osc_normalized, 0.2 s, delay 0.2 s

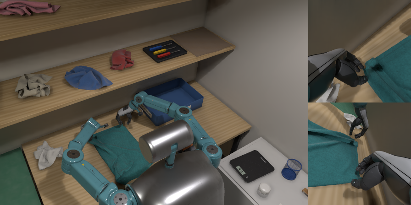R 689 -82 63, -1 0 -100, 54 84 -1, 27, tips 15 26 124, 21 67 125, 4 68 125. L 704 156 43, 0 0 -100, -99 -14 0, 23, tips 15 -28 124, 21 -66 125, 4 -66 125. Base. Camera -444 472 1311, 63 -43 -65, -53 -84 4

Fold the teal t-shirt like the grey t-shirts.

[0.000, 0.000, 0.000, 0.000, 0.000, 0.000, 0.44, 0.000, 0.000, 0.000, 0.000, 0.000, 0.000, 0.000, 0.000, 0.000, -0.003, -0.008, -0.033, 0.000, 0.000, 0.000, 0.53, 0.000, 0.000, 0.000, 0.000, 0.000, 0.000, 0.000, 0.000, 0.000, 0.000, 0.000, 0.000]
